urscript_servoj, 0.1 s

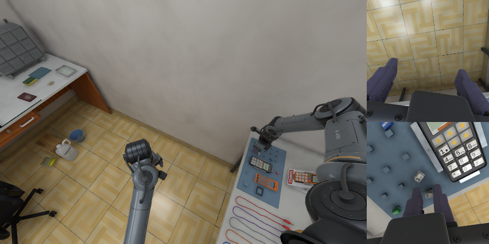R joints 44 79 -112 69 -23 11 -89, 206 -668 836, 0 0 -100, 2 100 0, 20. L joints 28 -13 -46 85 28 -115 21, 456 -81 1074, 0 0 -100, 0 -100 0, 94. Torso joints 605. Base. Camera 213 -49 1728, 43 -39 -82, -68 -74 0
servoj([0.7618, 1.3757, -1.9476, 1.2119, -0.3973, 0.1931, -1.5545]) # right
rq_move(200) # right
servoj([0.4845, -0.2187, -0.7949, 1.4770, 0.4802, -2.0139, 0.3591]) # left
rq_move(0) # left
set_torso([0.605])
set_base([0.000, 0.000, 0.0000])

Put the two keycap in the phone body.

servoj([0.7484, 1.3575, -1.9491, 1.1906, -0.3840, 0.1983, -1.5473]) # right
set_base([0.000, 0.000, 0.0001])
